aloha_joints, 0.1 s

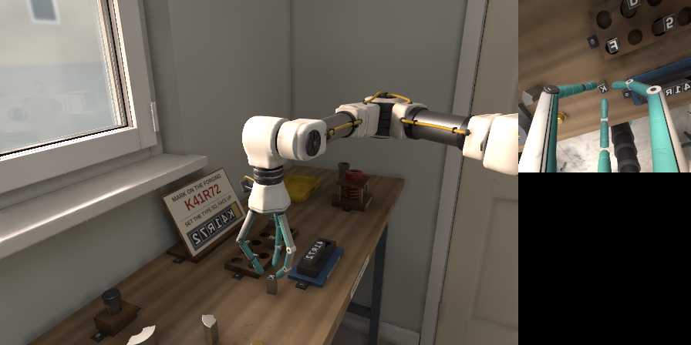R joints 97 35 -89 118 93 -91 -137, 523 -60 60, 0 0 -100, -77 -63 0, 34, tips 0 -24 199, 20 12 199, -21 12 199. Torso joints 292. Base. Camera 211 502 499, 48 -81 -32, -87 -50 -4
[1.700, 0.617, -1.557, 2.061, 1.622, -1.587, -2.382, 0.20, 0.000, -0.024, 0.199, 0.020, 0.012, 0.199, -0.021, 0.012, 0.199, 0.292, 0.000, 0.000, 0.000]

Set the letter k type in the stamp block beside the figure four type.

[1.678, 0.616, -1.571, 2.063, 1.593, -1.572, -2.380, 0.20, 0.000, -0.023, 0.199, 0.020, 0.011, 0.199, -0.020, 0.011, 0.199, 0.292, 0.000, 0.000, 0.000]
